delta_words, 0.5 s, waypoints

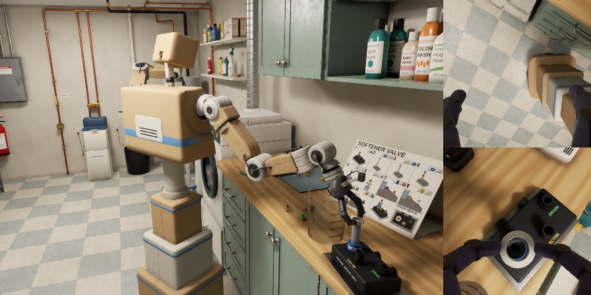R 406 491 918, 41 84 -35, -64 0 -77, 36, tips 0 -26 130, 0 26 131. L -265 366 2011, 0 100 0, 74 0 -68, 126, tips 0 75 146, 0 -74 147. Base. Camera 642, -1 26 97, 100 2 0

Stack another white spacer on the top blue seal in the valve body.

R right 1 down 20 away 1 close 15t500503499i500496499 L right 0 B500500500
